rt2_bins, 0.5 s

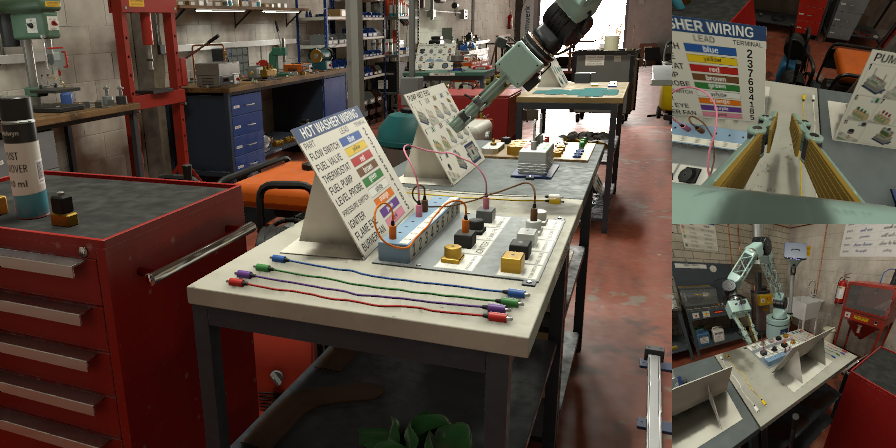R 645 -701 1080, 72 2 -70, 1 -100 -1, 26. Base. Camera 231 980 1315, 40 -87 -28, -91 -41 -3

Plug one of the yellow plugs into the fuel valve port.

0 185 84 90 129 119 127 218 128 128 128
